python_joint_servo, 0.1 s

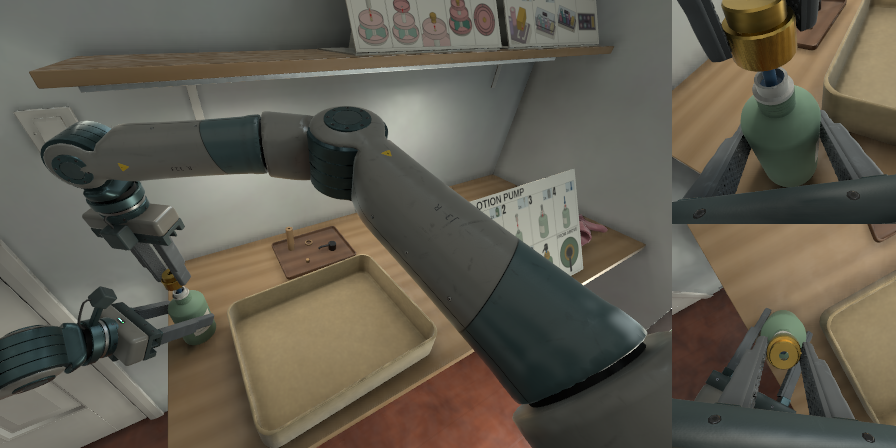R joints 103 -12 -93 72 -82 90 -73, 575 204 191, 10 -4 -99, -40 -92 0, 38. L joints 70 68 -92 129 -142 29 -140, 581 198 65, 58 -58 -57, -71 -71 0, 71. Torso joints 625. Head -14 36. Camera 140 -18 586, 78 -20 -59, -24 -97 0
right.servo_j([1.794, -0.209, -1.621, 1.248, -1.440, 1.576, -1.278])
right.gripper.move(0.038)
left.servo_j([1.216, 1.181, -1.608, 2.244, -2.473, 0.500, -2.452])
left.gripper.move(0.071)
torso.move(0.625)
head.move(-0.244, 0.627)

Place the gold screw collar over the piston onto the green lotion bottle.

right.servo_j([1.783, -0.209, -1.628, 1.252, -1.448, 1.566, -1.274])
right.gripper.move(0.032)
left.servo_j([1.217, 1.181, -1.609, 2.242, -2.470, 0.499, -2.453])
left.gripper.move(0.061)
head.move(-0.241, 0.627)
